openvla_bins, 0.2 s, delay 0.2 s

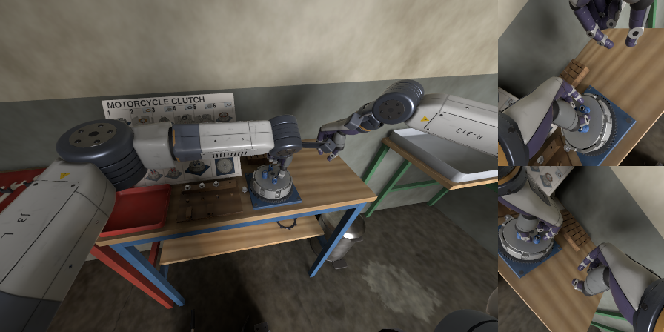R 242 -39 549, 0 76 65, -50 -56 66, 10, tips 15 29 124, 15 64 125, 6 44 74, -10 40 66, -21 39 60. L 108 15 571, 1 74 67, -17 66 -73, 14, tips 15 -26 124, 15 -67 126, 6 -43 73, -10 -42 65, -22 -39 59. Base. Camera 1308, 0 -76 -65

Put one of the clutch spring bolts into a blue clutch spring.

128 128 128 128 128 128 25 128 128 128 128 128 128 128 128 128 128 128 128 128 128 128 128 123 124 128 128 128 36 128 128 128 128 128 128 128 128 128 128 128 129 128 128 128 128 128 128
